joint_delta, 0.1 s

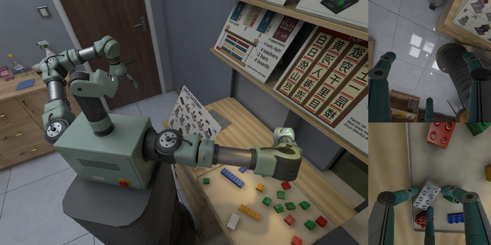R joints 103 94 -131 85 -109 73 50, 281 -654 25, 0 0 -100, -18 98 0, 52, tips 0 -34 147, 29 17 146, -29 17 146. L joints 112 37 -93 99 -112 120 -69, 483 180 336, 0 0 -100, 0 -100 0, 142, tips 0 82 147, 71 -41 147, -71 -41 147. Torso joints 368. Base. Camera -359 -390 944, 69 20 -70, 20 -98 -8

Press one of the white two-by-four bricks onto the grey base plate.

R500500500500500500500489t500509500i493496500m507496500 B500500500
